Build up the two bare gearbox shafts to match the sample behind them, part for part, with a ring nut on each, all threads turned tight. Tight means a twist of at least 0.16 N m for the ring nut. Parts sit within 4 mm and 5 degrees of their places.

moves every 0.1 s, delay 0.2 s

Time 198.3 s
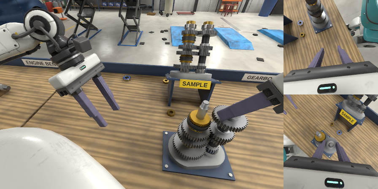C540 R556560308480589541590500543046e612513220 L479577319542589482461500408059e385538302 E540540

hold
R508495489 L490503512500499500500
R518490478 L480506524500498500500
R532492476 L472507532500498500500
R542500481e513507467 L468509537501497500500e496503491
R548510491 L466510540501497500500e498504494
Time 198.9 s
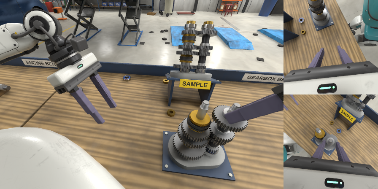C540 R560558304481589541590500543046e614513215 L475579324542589482462500407059e384538300 E540540

R549516500 L466510541500497501500
R549519504 L466510540500497501500
R549520505 L466511540501497501500
R549520505 L466510540501497501500
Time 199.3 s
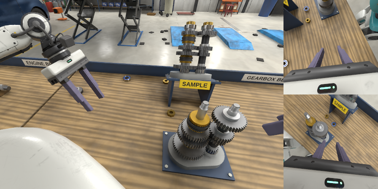C540 R580561299480589542590500543046e619518203 L461583341543589484466500406059e383539297 E540540

R549520505 L466510540500497501500e506500512
R549520506 L466510541501497501500e509501517
R547519506 L466510541501497501500
R539516504 L467510541501497500500
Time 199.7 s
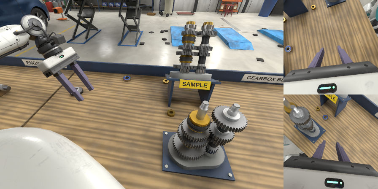C540 R601570301480589541590500543046e621525200 L446587359544589486470499405059e384538301 E540540

R529513503 L467512540501497500495
R516507502 L468517539501496501500
L470520537
L475519531501497501500
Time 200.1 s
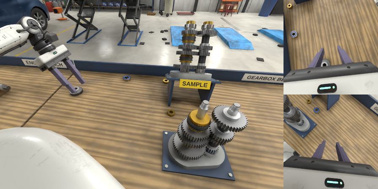C540 R618577303480589541590501543046e621529202 L431591376545589488474500403059e390537310 E540540

L483516523
L491510512
hold
L500500501
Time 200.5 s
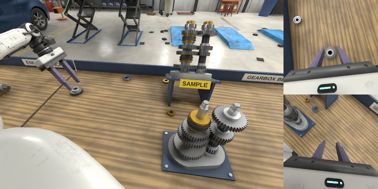C540 R619577303480589541590500543046e621529202 L420599389545589490478500402054e400536321 E540540

hold
hold
hold
L500507501
